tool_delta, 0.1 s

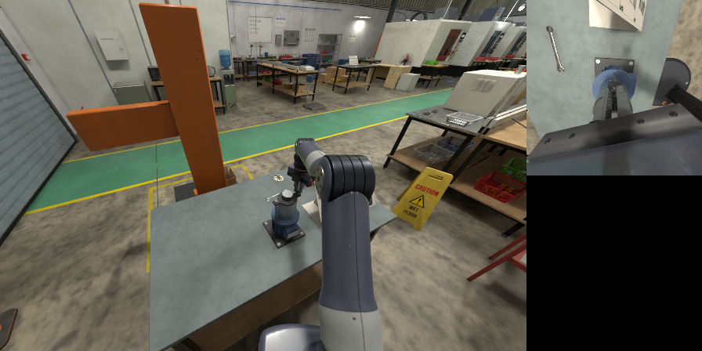R 162 553 601, 0 100 0, 73 0 -69, 12. Base. Camera 1580, 0 61 79, 100 0 0

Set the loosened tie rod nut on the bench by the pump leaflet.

R500499492500500500488 B500500500
